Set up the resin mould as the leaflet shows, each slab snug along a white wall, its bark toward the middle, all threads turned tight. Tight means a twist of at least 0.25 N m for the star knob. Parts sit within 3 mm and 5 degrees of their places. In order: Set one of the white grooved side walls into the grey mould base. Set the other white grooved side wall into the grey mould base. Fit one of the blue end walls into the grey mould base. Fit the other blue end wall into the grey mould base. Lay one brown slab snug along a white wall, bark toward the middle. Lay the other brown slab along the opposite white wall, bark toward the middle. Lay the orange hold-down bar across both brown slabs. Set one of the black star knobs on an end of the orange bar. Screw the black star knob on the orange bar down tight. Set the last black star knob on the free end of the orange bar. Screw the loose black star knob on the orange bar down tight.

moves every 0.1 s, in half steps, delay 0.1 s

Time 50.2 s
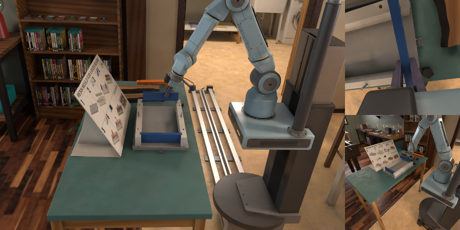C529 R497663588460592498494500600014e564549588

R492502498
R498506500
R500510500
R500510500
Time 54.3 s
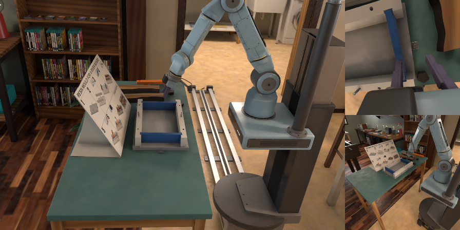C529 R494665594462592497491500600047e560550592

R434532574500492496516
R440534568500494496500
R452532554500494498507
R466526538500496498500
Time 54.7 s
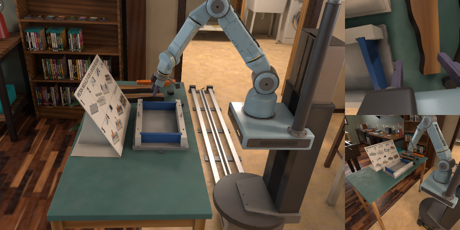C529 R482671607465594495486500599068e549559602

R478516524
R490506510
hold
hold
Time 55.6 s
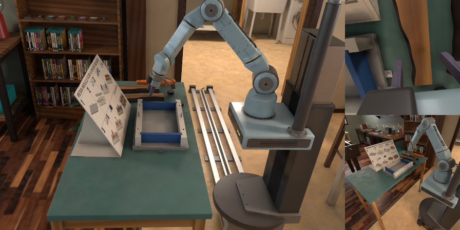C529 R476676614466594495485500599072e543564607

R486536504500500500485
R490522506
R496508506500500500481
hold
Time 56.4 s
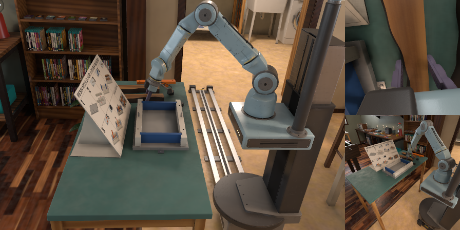C529 R473683616466594495485500599044e538570610

R500480500
R502456500e520474478
R514434498500502502500e538458470
R528422494500504502500e552446470
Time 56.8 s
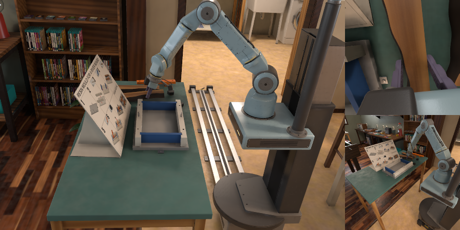C529 R474677616466594495485500599044e540567608

R550426492500504500500e562442474
R562440486500504500500e566446480
R560458476500494500500
R548470464500478500500
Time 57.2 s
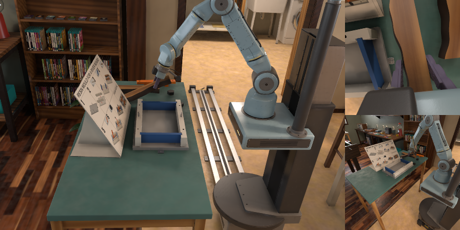C529 R485663613465594496488500599044e553555603

R528478452500462500500
R512482442500450500500
R498488434500440498500
R488492430498434498500
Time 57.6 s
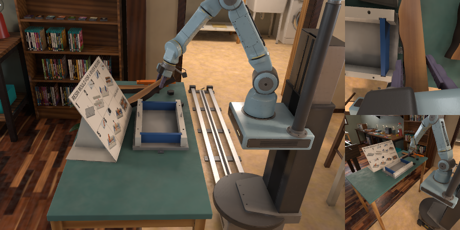C529 R490658604468594488460498592046e561550603

R484498424496430498500
R486504428494432498500
R490506438496438498500
R494506462498462498500
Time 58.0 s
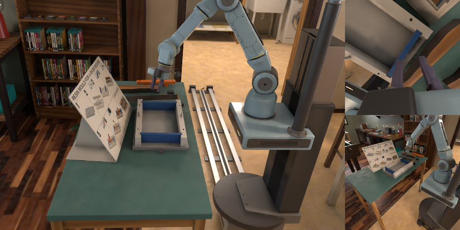C529 R487658588479594474421500562032e558553605

hold
hold
R500500500500500500500
hold
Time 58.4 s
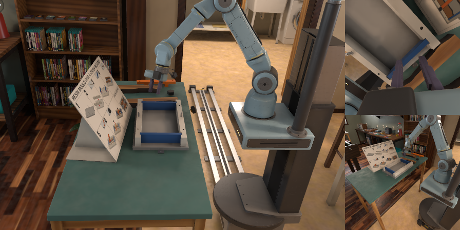C529 R487658585483594471415501552032e555555606

hold
hold
hold
hold
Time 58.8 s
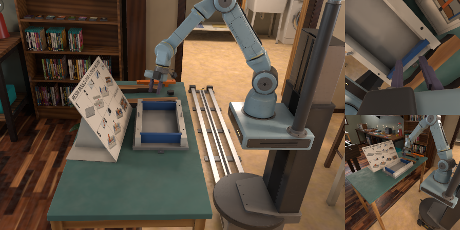C529 R487658585483594471415501552032e555555606

hold
hold
hold
hold
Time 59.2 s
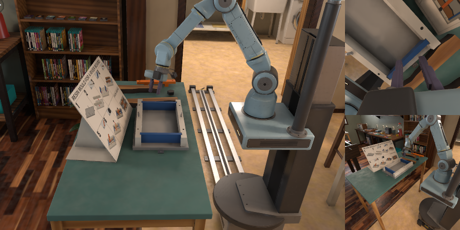C529 R487658585483594471415501552032e555555606

hold
hold
hold
hold
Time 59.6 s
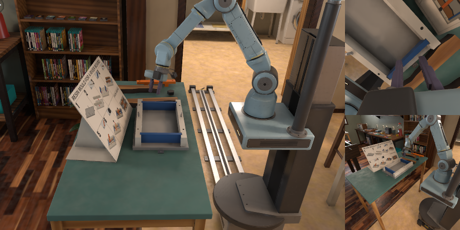C529 R487658585483594471415501552032e555555606

hold
hold
hold
hold
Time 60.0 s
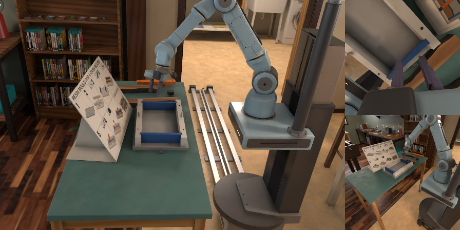C529 R487658585483594471415501552032e555555606

hold
R502508508500510500504
R502516516500522500514
R506526526500538500500
R508534536500550500515
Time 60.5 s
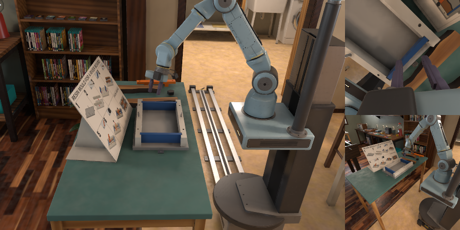C529 R487660586481594473419500559043e555555606

R508538542502558500500
R510542546502562500515
R510540544502560500500
R508536542500554500507
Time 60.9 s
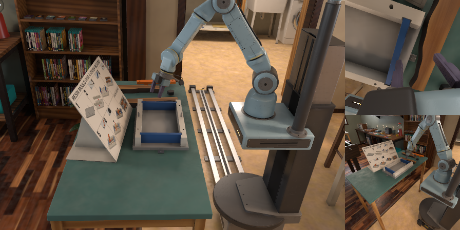C529 R489668595471594483450500587065e554555604

R506528530500542500500
R506520520502528498500
R502508508502512500500
R500502502500504500500
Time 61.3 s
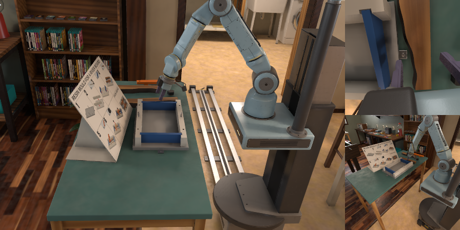C529 R490674602467594493480500598072e551557602

hold
hold
hold
hold
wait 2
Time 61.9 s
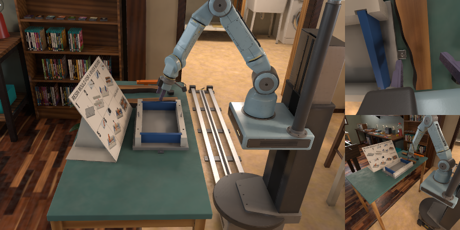C529 R490674602467594494482500598072e551557602

R500500498
hold
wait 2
R496516506500500500491
R490532512500502500486
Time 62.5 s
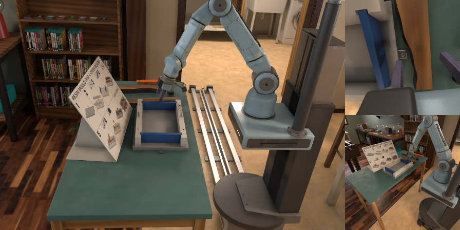C529 R490674602467594494482500598072e551557602

R486540512
R488536506500500500491
R492522504
R496508506500500500480
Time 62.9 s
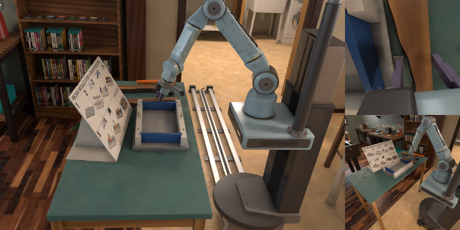C529 R488681604467594494482500598056e545563606

hold
R500500504
hold
hold
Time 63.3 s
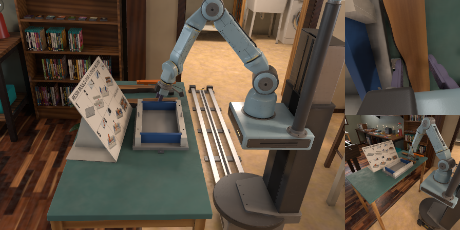C529 R488683605467594494482500598046e544563607

hold
R500484500
R500466500
R500448500
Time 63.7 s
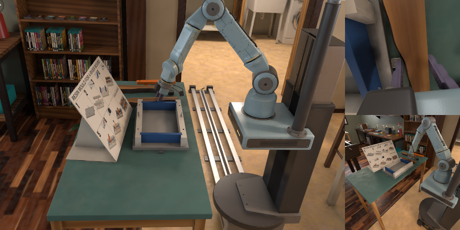C529 R488680605468594494482500598046e545563606

R498438500
R500444500
R500462500
R500482502
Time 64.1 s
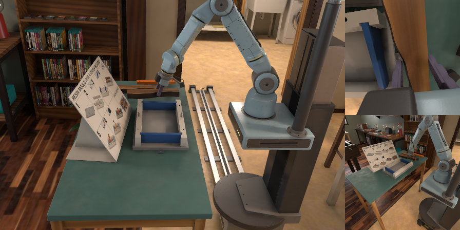C529 R488669605467594494482500598046e552556601

R500492500
hold
R500500500500500502500
hold
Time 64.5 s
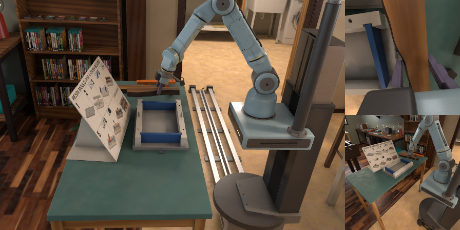C529 R488667605467594494482500598046e554555600

hold
hold
R504490490500490500500
R508482478500480500500
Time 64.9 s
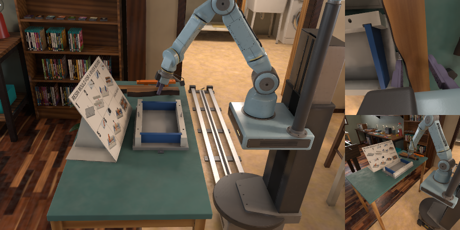C529 R488667605467594494481500598046e554555600

R514472462500466500500
R520466450500454500500
R522460442500446502500
R518464436500442500500e524486500
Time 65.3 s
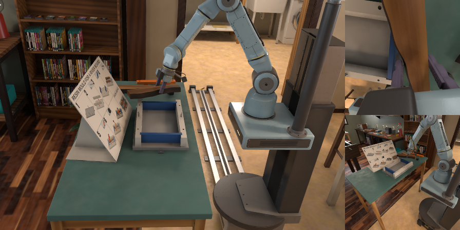C529 R491661596471594485454500589046e558552601

R512474434500438500500e508494498
R506482432500436500500e496502500
R500492434498438500500e484512504
R494504432498440500500
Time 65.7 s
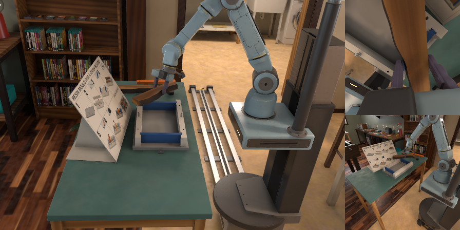C529 R494656583479595475422500563046e561550601

R488516432498440500500
R482522434500440500500
R478526442500446500500
R478528448498452502500
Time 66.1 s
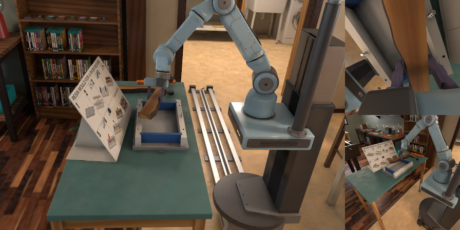C529 R491660567496595468401501516046e552556601

R484522460498464502500
R490514476500478500500
R494506488500488500500
hold
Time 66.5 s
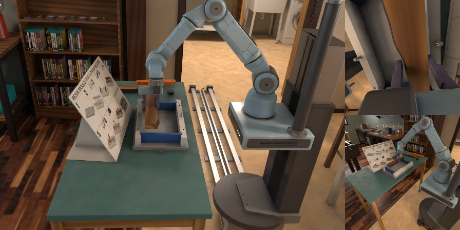C529 R487665560503595468400501492046e544563599

R500498500
hold
hold
hold
R502502502
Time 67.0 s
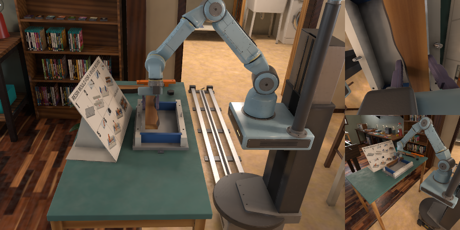C529 R487665559503595468400501491046e543564599

R504504502
R504506502500502500500
R504508502
R504510502
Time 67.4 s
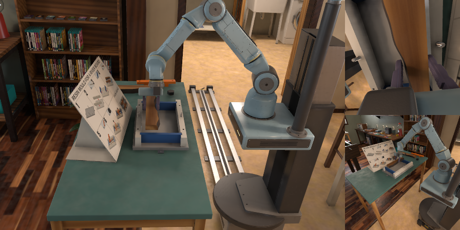C529 R488666560503595468400501492046e543564599

R502510500
R500508500
R500508500
R500508500
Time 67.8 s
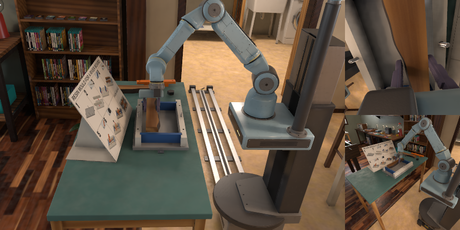C529 R488668560503595468400501492046e542565600

R500510500
R500510500
R500510500
R500508500
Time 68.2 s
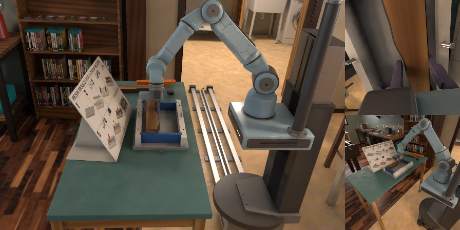C529 R488670560503595468400501492046e541566600

R500508500
R500510500
R500510500
R500510500
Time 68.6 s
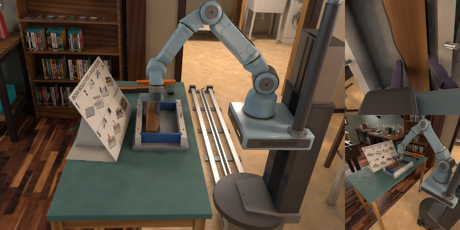C529 R488673560503595468400501492046e540567600

R500508500
R500508500
R502508500
R502510500
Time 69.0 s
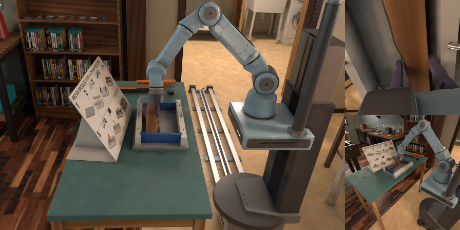C529 R488675560503595468400501492046e539568600

R500510500
R500510500
R500510500
R500508500
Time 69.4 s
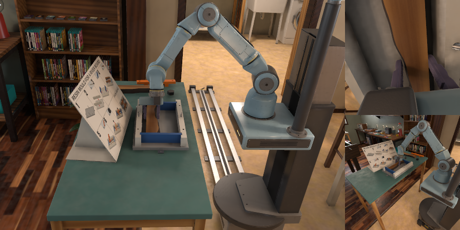C529 R488677560503595468400501492046e537570600

R500504500
R500502500
R500504500
hold
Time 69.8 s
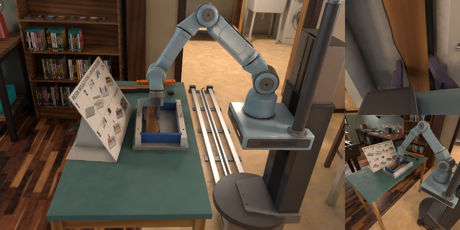C529 R488679560503595468400501492046e537571600

R500502500
hold
hold
R500500500
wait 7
R500500500500500500510
R500500500500500500505
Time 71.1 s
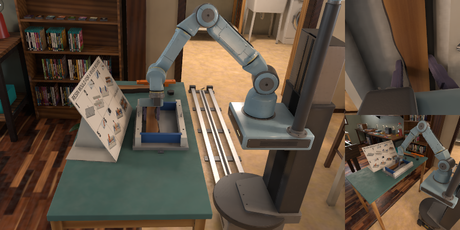C529 R488679560503595468400501492046e536571600

hold
hold
R500496500
R500482500500500498500
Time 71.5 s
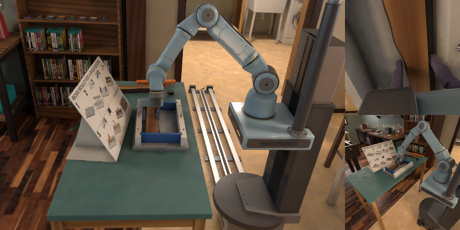C529 R488679560503595468400501492051e536571600

R502470498
R502472494
R502480486500500500474
R496490470
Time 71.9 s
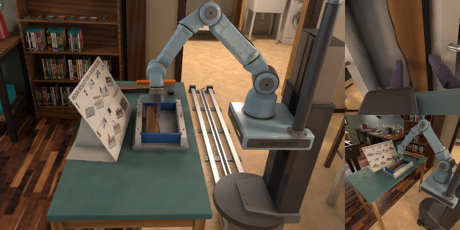C529 R489674559504595468400501492051e539568600

R488498458500500500460
R478502464500500500461
R474502476
R482506488
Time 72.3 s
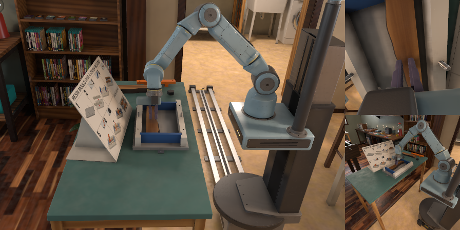C529 R485673552504595468400501492005e538569595

R494512496
R500514500
R500514500
R494510500
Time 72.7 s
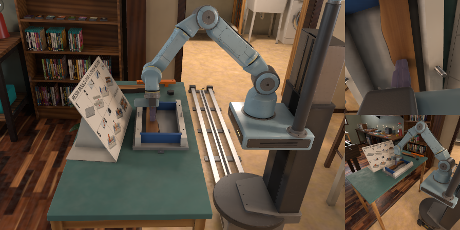C529 R484675550504595468400501492000e536571594

R488510500
R486510500
R486510500
R486510500
